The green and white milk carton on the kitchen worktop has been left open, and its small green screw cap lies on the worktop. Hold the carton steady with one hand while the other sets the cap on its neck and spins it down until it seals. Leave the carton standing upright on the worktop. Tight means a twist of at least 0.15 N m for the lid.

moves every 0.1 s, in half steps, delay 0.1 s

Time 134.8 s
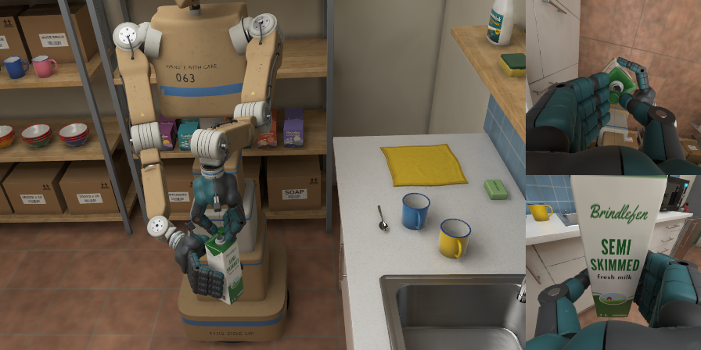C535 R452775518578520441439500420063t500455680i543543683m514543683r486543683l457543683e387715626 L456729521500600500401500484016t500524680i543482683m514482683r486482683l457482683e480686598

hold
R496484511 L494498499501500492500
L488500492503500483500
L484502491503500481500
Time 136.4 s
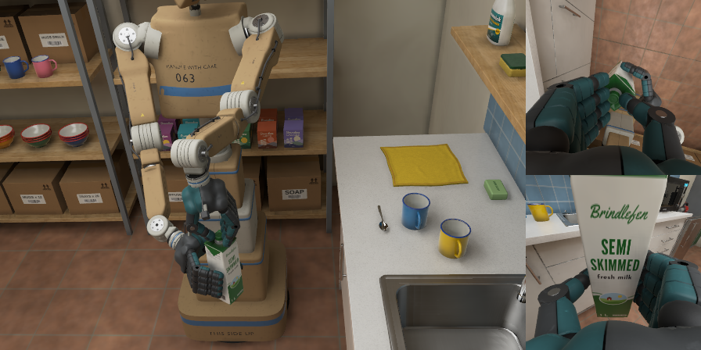C535 R452775518578520441440500420063t500455680i543543683m514543683r486543683l457543683e386716627 L454731517515599502402515484016t500524680i543482683m514482683r486482683l457482683e471675596

L500502512
R498486511 L500504510
L500504510
L502506510
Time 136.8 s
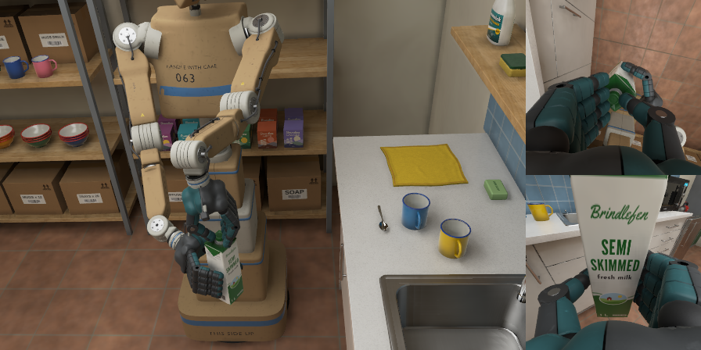C535 R452775518578521441439500420063t500455680i543544683m514544683r486543683l457543683e386716627 L453732518515599502402516485015t500524680i543482683m514482683r486482683l457482683e471675596

L502508512500504500500
L502506512500524500500
L503504514500548500500
L503502514500562500500
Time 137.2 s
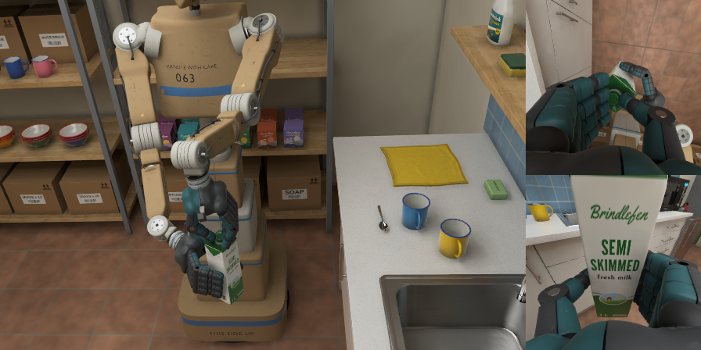C535 R452775518578521441440500420063t500455680i543543683m514543683r486543683l457543683e386716627 L453733518515599500401515497015t500523679i543482684m514482684r486482684l457482684e471677596

L502504512500564500500
L502504510500542498500
L499504508502516498500
R498484509500500498500
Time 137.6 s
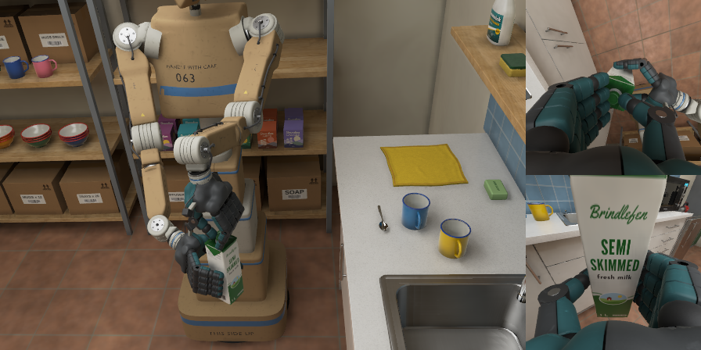C535 R452775518578521441439500420063t500455680i543543683m514543683r486543683l457543683e386716627 L454733518514599494407516533015t500523679i543482684m514482683r486482684l457482683e473686600

hold
L501502508
Lt500494499i500504499l500504499
Lt500498500i500501500m500501500r500501500l500501500
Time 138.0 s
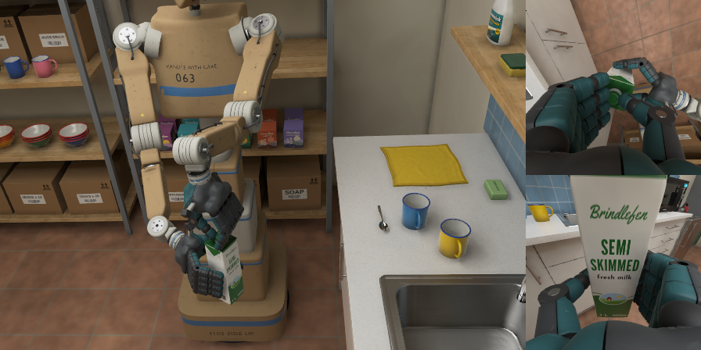C535 R452775518578520441439500420063t500455680i543543683m514543683r486543683l457543683e387715626 L454733518515599495407516533015t500523679i543482684m514482684r486482684l457482683e472685599

Lt500501500i500499500m500499500r500499500l500499500
Li500498500m500498500r500498500l500498500
Lt500502500i500498500m500498500r500498500l500498500
Lt500502500i500498500m500498500r500498500l500498500
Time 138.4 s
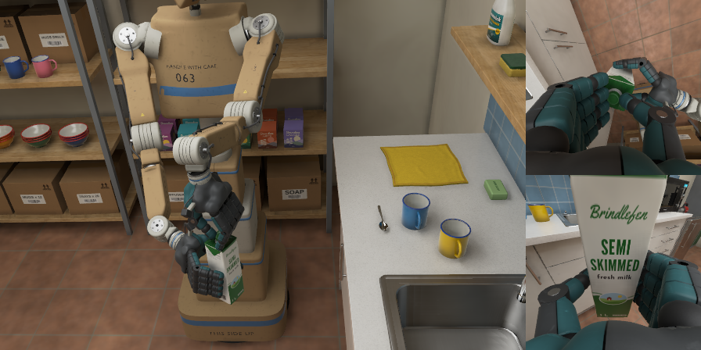C535 R452775518578520441439500420063t500455680i543543683m514543683r486543683l457543683e387715626 L454733518515599495407516533018t500525680i543481684m514481684r486481684l457481684e472685599

Li500498500m500498500r500498500l500498500
hold
L501500506498494502500t500502500
L503498506498458509500
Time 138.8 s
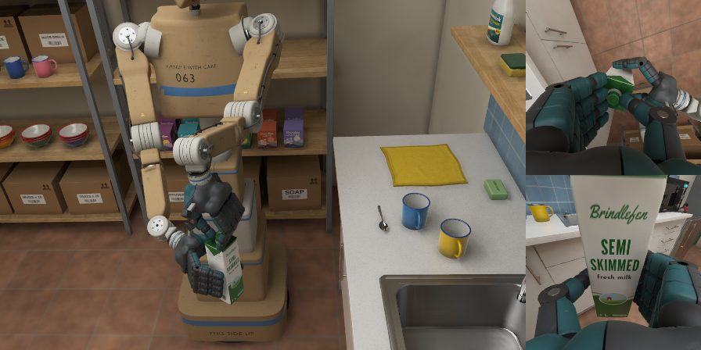C535 R452775518578520441439500420063t500455680i543543683m514543683r486543683l457543683e387715626 L454733519514599495407515533021t500526680i543479684m514479684r486479684l457479684e472685599

L503498506494420513500
L505496505495402515500
L505496505497400515500
L505494503499402514500
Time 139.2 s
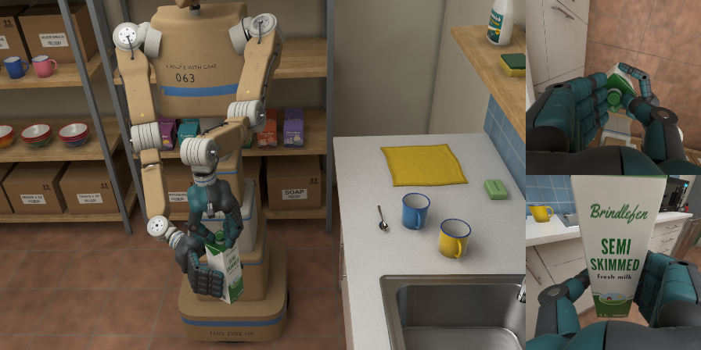C535 R452775518578520441440500420063t500455680i543543683m514543683r486543683l457543683e387715626 L454733519507600498404506474023t500528680i543478684m514478684r486478684l457478684e475685599

L505494503500408512500t500502501i500503500m500503500r500503500l500503500
L503494506501442508500t500499500i500502499m500502499r500502499l500502499
Lt500492498i500504499m500504499r500504499l500504499
L499494506t500484495i500506498m500506498r500506498l500506498
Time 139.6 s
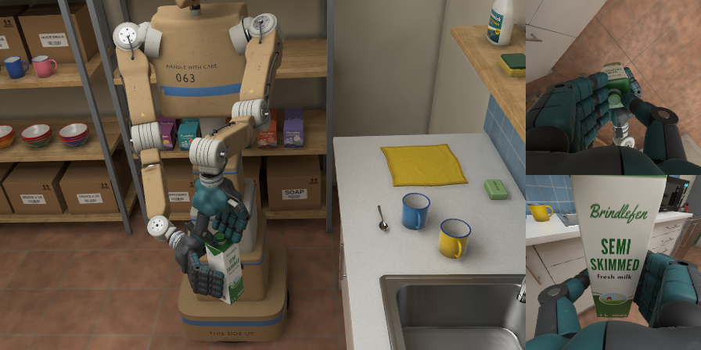C535 R452775518578520441440500420063t500455680i543543683m514543683r486543683l457543683e387715626 L455733518500600500431500428022t500528680i543480683m514480683r486480683l457480683e478684597

Lt500480492i500507497m500507497r500507497l500507497
Lm500507497r500507497
L501494506498504500500t500482493i500508497m500508497r500508497l500508497
L501494506498518500500t500483494i500508498l500508498
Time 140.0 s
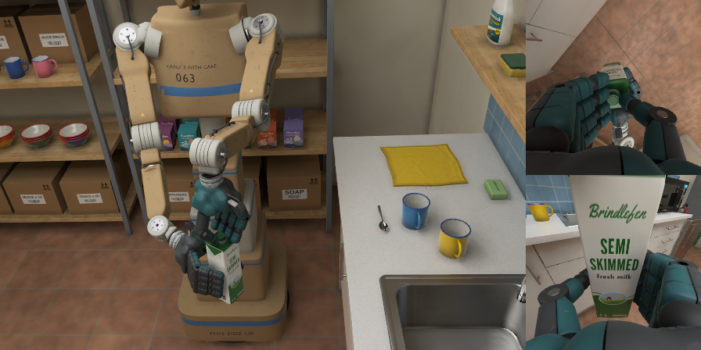C535 R452775518578520441440499420063t500455680i543543683m514543683r486543683l457543683e387715627 L455733518500600500430500428016t500524679i543482682m514482682r486482682l457482682e478684597

L499494506500540498500
L499494506500568498500
L499494506500590500500
R496486513 L499494506500598500500
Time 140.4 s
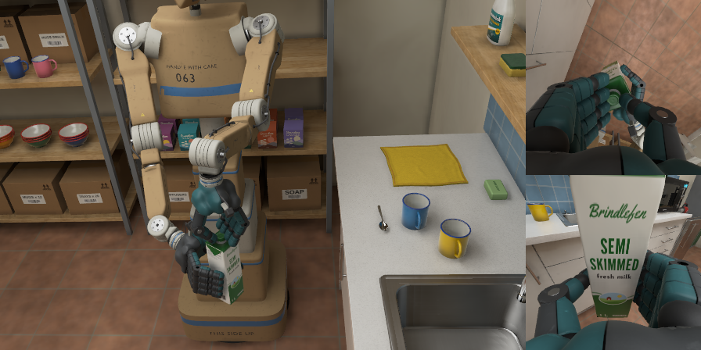C535 R452775518578520441439499420063t500455680i543543683m514543683r486543683l457543683e387715627 L455733518500600500408500461016t500524679i543483683m514482683r486483683l457483683e478684597

L499494506498600500500
L499494508498600500500
L501494508500600500500
L499494506500600498500
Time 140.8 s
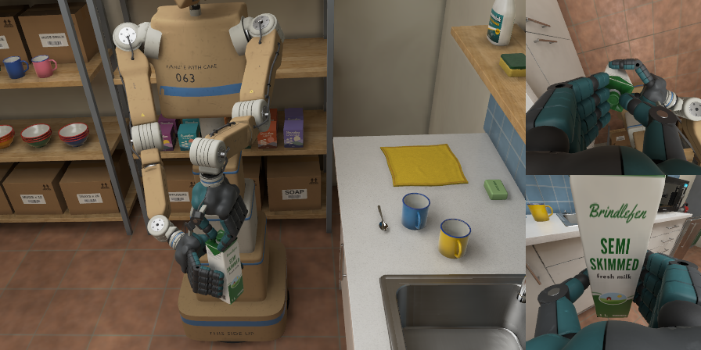C535 R452775518578520441439500420063t500455680i543543683m514543683r486543683l457543683e387716627 L455733518500600500407500536016t500524679i543483683m514482683r486483683l457483683e479684598

L499494504500600498500
L499496506500600500500
L499494506500600500500
L499494506500600500500
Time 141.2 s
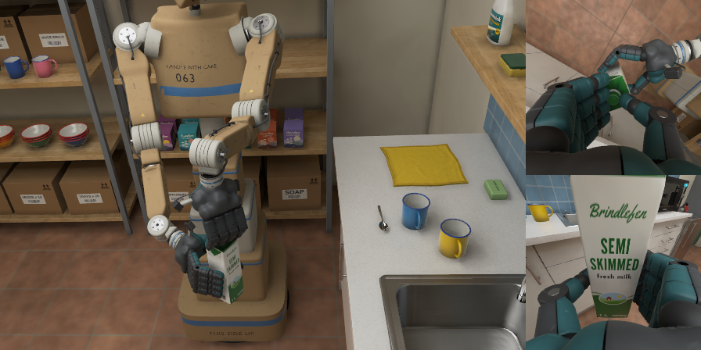C535 R452775518578520441439500420063t500455680i543543683m514543683r486543683l457543683e387716627 L455734518500600500458500591016t500524679i543483683m514482683r486483683l457483683e478684597

L499494506500600500500
L499494506500600500500
L499494506500600498500
L499494506500600498500
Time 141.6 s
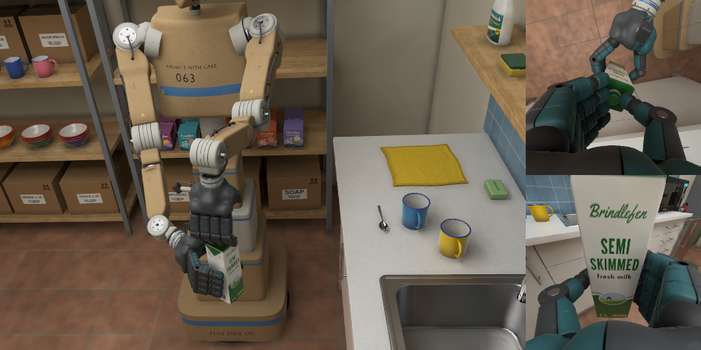C535 R452775518578520441439500420063t500455680i543543683m514543683r486543683l457543683e387716627 L455734518500600500533500594016t500524679i543483683m514482683r486483683l457483683e478684597

L498494509500600500500
L499494508500600500500
L499494506500600498500
L499494506500600498500
